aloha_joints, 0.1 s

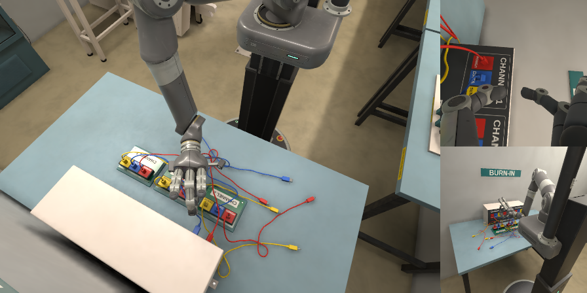R joints 30 71 11 114 -24 -101 20, 669 9 203, 87 49 -1, 0 2 100, 26, tips 0 -26 158, 30 125 157, 0 24 160, -30 125 157. Torso joints 968. Base. Camera 778 135 839, -44 -20 -87, -43 90 1
[0.531, 1.232, 0.188, 1.996, -0.421, -1.756, 0.354, 0.17, 0.000, -0.026, 0.158, 0.030, 0.125, 0.157, 0.000, 0.024, 0.160, -0.030, 0.125, 0.157, 0.968, 0.000, 0.000, 0.000]

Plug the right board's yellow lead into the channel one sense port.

[0.536, 1.298, 0.189, 1.945, -0.431, -1.767, 0.354, 0.17, 0.000, -0.026, 0.158, 0.030, 0.125, 0.157, 0.000, 0.023, 0.161, -0.030, 0.124, 0.157, 0.968, 0.000, 0.000, 0.000]
